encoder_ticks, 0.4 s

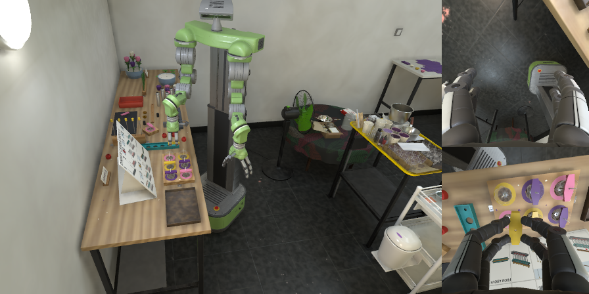R joints -30 -19 85 43 53 -139 41, 442 12 161, 1 0 -100, 74 68 1, 16, tips 19 -16 147, 18 17 146, -18 16 147, -18 -16 147. L joints 36 -24 80 55 56 -143 110, 396 429 143, 0 0 -100, 0 -100 0, 126, tips 18 74 147, 18 -74 147, -18 -74 147, -18 74 147. Torso joints 804. Base. Camera 1407 1015 1122, -67 -46 -58, -59 81 4
1705,1833,3020,2532,2650,465,2511,16,19,-16,147,18,17,146,-18,16,147,-18,-16,147,2460,1774,2957,2670,2684,425,3297,126,18,74,147,18,-74,147,-18,-74,147,-18,74,147,804,0,0,2048

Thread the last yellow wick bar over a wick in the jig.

1642,1727,3008,2616,2612,521,2478,1,18,-12,145,18,12,145,-18,10,145,-18,-11,145,2459,1776,2956,2669,2683,425,3297,126,18,74,147,18,-74,147,-18,-74,147,-18,74,147,804,0,0,2048
